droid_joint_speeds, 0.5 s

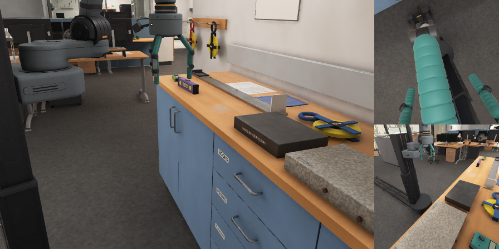R joints 1 57 7 124 -15 58 -74, 358 -233 446, 0 0 -100, 0 -100 0, 128. Torso joints 903. Base. Camera -197 -1030 649, 59 73 -35, 78 -62 0

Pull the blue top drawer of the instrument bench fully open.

[-0.02, 0.03, 0.03, 0.01, 0.01, -0.05, 0.01, 0.00, -0.091, 0.000, 0.000, 0.000]
